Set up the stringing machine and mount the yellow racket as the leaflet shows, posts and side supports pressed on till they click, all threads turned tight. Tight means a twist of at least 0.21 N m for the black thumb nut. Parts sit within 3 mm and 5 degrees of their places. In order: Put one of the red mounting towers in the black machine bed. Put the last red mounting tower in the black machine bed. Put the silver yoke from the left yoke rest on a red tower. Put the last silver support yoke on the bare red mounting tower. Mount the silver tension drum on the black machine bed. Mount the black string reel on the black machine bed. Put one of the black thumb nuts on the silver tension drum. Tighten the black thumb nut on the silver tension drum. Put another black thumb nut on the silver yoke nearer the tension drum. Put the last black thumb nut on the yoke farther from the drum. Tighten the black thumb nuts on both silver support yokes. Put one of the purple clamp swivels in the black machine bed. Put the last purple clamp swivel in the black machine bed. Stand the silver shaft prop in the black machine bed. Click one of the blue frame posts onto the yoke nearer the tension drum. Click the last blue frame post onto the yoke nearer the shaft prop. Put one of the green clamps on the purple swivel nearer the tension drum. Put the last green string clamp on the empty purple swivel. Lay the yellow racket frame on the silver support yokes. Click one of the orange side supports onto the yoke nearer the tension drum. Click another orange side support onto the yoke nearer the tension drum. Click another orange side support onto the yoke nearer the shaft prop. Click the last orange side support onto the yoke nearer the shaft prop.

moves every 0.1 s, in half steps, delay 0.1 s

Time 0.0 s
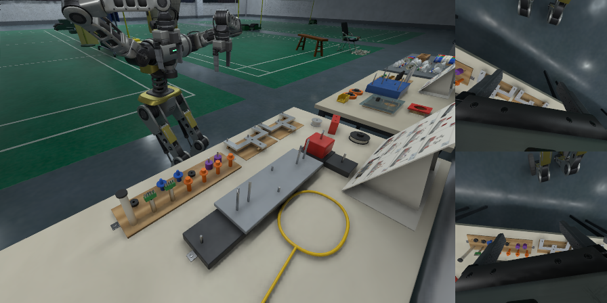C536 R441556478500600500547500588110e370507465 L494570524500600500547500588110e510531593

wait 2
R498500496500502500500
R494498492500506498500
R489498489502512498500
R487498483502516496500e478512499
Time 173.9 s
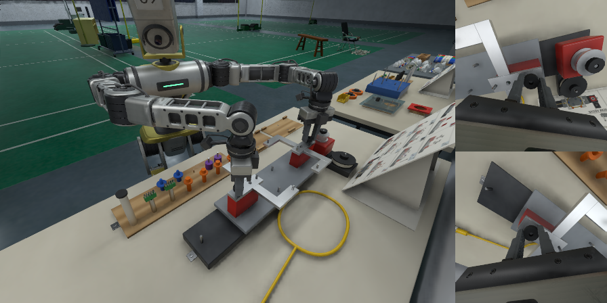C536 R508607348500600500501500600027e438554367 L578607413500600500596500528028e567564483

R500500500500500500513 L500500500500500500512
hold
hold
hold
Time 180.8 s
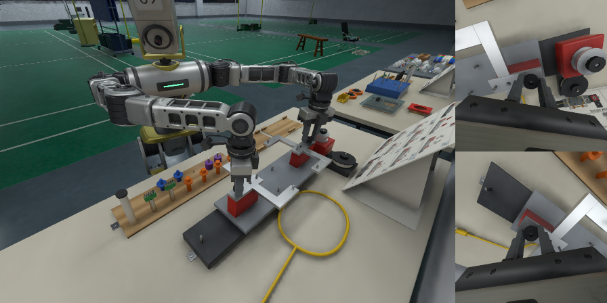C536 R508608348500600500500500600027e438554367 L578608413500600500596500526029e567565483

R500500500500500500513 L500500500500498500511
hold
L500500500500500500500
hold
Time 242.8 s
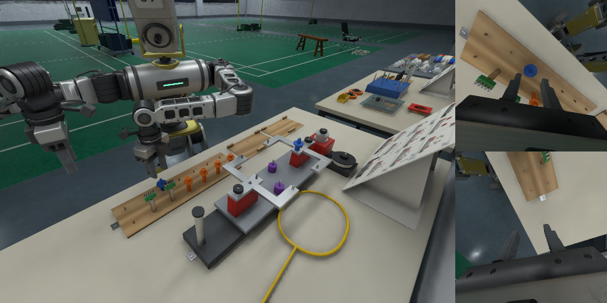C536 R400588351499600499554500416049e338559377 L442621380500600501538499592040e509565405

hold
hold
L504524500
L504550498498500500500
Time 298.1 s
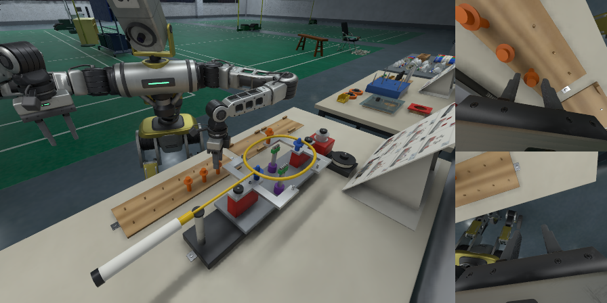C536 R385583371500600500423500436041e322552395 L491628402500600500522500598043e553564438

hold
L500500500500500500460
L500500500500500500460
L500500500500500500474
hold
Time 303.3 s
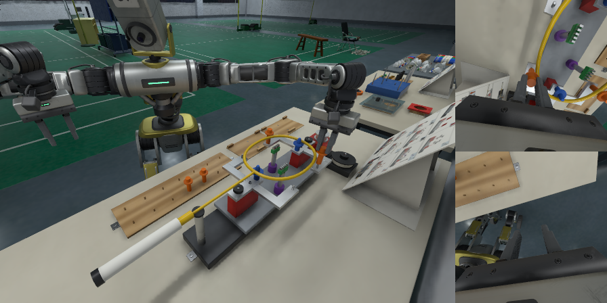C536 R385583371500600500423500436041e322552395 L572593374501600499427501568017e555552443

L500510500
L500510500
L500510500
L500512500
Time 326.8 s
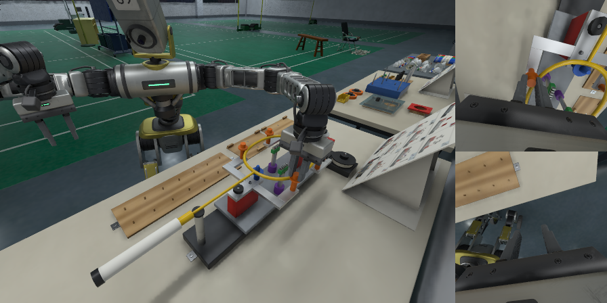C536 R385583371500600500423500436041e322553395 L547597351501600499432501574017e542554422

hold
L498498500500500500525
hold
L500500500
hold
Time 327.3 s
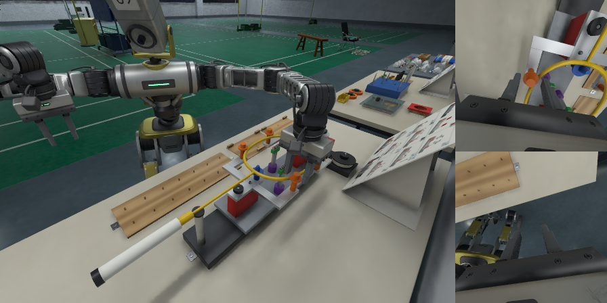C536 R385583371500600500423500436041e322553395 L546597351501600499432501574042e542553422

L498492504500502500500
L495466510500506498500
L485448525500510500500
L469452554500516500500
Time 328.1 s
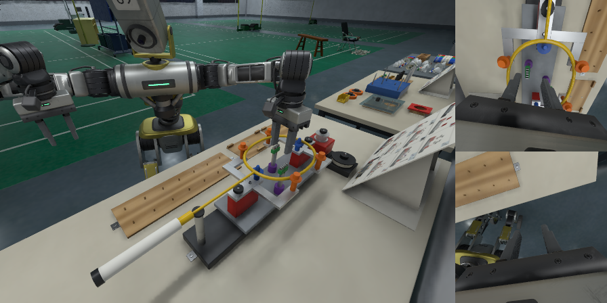C536 R385583371500600500423500436041e322553395 L536584369501600499448502586042e550550435

L451472587502524502500e519484555
L449472587502526502500e515480555
L449474589504526502500e513490547
L451474587504524502500e510496540
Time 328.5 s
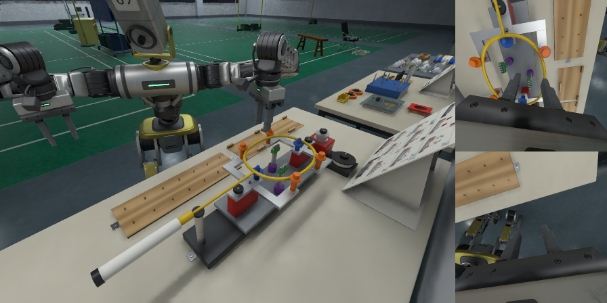C536 R385583371500600500423500436041e322553395 L525578388501600499467501594042e555547448

L456476578502522502500e508496534
L463480564502518502500
L474486545502514502500
L487494521
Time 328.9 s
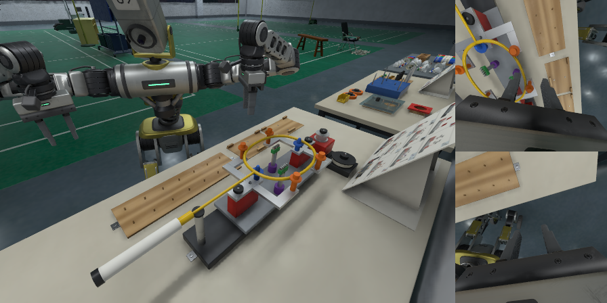C536 R385583371500600500423500436041e322553395 L517573404501600500481501598042e557547456

hold
hold
hold
hold
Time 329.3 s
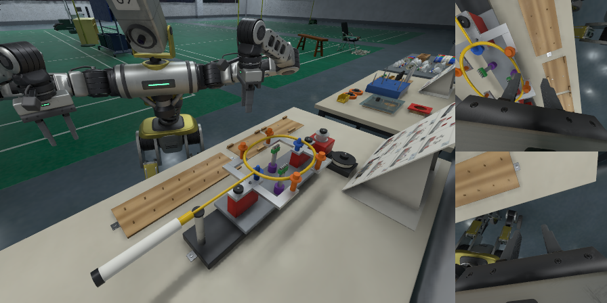C536 R385583371500600500423500436041e322553395 L516572405500600500483500599042e557547456

hold
hold
hold
hold
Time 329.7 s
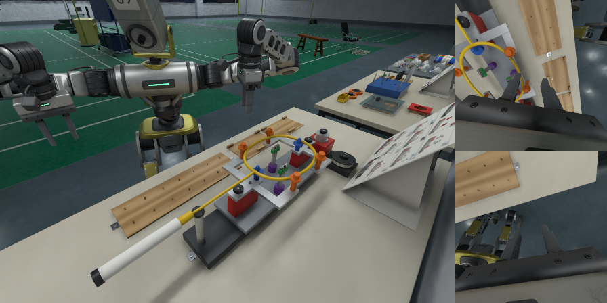C536 R385583371500600500423500436041e322553395 L516572405500600500483500599042e557547456

hold
hold
hold
hold
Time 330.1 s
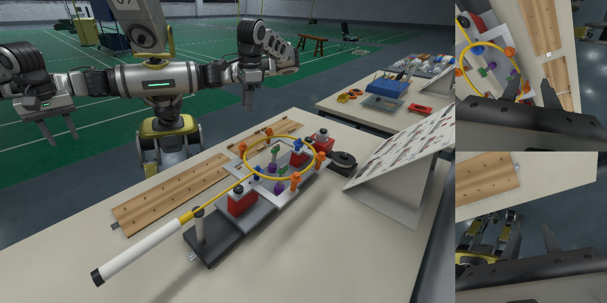C536 R385583371500600500423500436041e322553395 L516572405500600500483500599042e557547456

done
